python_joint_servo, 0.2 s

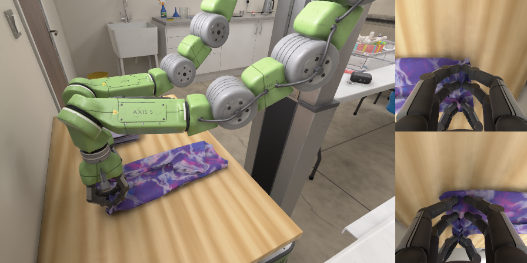R joints -8 22 13 58 162 113 -34, 568 -46 21, -3 33 -94, -100 -10 0, 8, tips 18 -13 146, 18 12 145, -18 13 146, -18 -13 146. L joints -15 15 34 46 39 -117 -125, 566 70 42, 0 0 -100, 100 2 0, 0, tips 18 8 144, 18 -7 143, -18 -7 143, -18 9 144. Torso joints 761. Base. Camera 525 508 518, -36 -74 -57, -90 43 1
right.servo_j([-0.138, 0.393, 0.229, 1.015, 2.830, 1.978, -0.593])
right.gripper.move(0.008)
right.move_thumb(0.018, -0.013, 0.146)
right.move_index(0.018, 0.012, 0.145)
right.move_middle(-0.018, 0.013, 0.146)
right.move_ring(-0.018, -0.013, 0.146)
left.servo_j([-0.256, 0.257, 0.600, 0.807, 0.687, -2.045, -2.177])
left.gripper.move(0.000)
left.move_thumb(0.018, 0.008, 0.144)
left.move_index(0.018, -0.007, 0.143)
left.move_middle(-0.018, -0.007, 0.143)
left.move_ring(-0.018, 0.009, 0.144)
torso.move(0.761)
base.move(0.000, 0.000, 0.000)

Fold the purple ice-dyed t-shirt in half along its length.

right.servo_j([-0.136, 0.381, 0.232, 1.031, 2.823, 1.967, -0.546])
right.gripper.move(0.010)
right.move_thumb(0.018, -0.014, 0.147)
right.move_index(0.018, 0.013, 0.146)
right.move_middle(-0.018, 0.013, 0.145)
left.servo_j([-0.256, 0.258, 0.600, 0.806, 0.687, -2.045, -2.176])
left.move_thumb(0.018, -0.014, 0.132)
left.move_index(0.018, 0.023, 0.124)
left.move_middle(-0.018, 0.023, 0.125)
left.move_ring(-0.018, -0.022, 0.124)
base.move(0.000, 0.000, 0.001)
